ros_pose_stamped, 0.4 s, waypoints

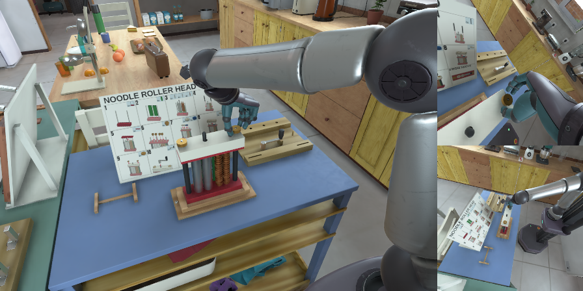R 534 123 243, -1 -1 -100, 49 -87 0, 37, tips 15 19 124, 23 71 125, 6 72 125, -10 41 60, -22 40 55. Base. Camera -16 361 645, 75 -25 -61, -34 -94 -3
pose: {position: {x: 0.5337, y: 0.1225, z: 0.2426}, orientation: {x: 0.968, y: 0.253, z: -0.007, w: 0.003}}
gripper: {position: 0.0371}
thumb: {thumb_x: 0.0152, thumb_y: 0.0195, thumb_z: 0.1238}
index: {index_x: 0.0234, index_y: 0.0713, index_z: 0.1247}
middle: {middle_x: 0.0058, middle_y: 0.0718, middle_z: 0.1251}
ring: {ring_x: -0.0099, ring_y: 0.0411, ring_z: 0.0600}
little: {little_x: -0.0216, little_y: 0.0404, little_z: 0.0548}
base: {forward: 0.0000, left: 0.0000, turn_left: 0.000}

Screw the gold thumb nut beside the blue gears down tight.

pose: {position: {x: 0.5335, y: 0.1248, z: 0.2426}, orientation: {x: 0.758, y: 0.653, z: -0.006, w: -0.002}}
gripper: {position: 0.0364}
thumb: {thumb_x: 0.0149, thumb_y: 0.0203, thumb_z: 0.1241}
index: {index_x: 0.0234, index_y: 0.0722, index_z: 0.1256}
middle: {middle_x: 0.0058, middle_y: 0.0722, middle_z: 0.1251}
ring: {ring_x: -0.0098, ring_y: 0.0394, ring_z: 0.0644}
little: {little_x: -0.0212, little_y: 0.0389, little_z: 0.0586}
base: {forward: 0.0001, left: 0.0002, turn_left: 0.000}
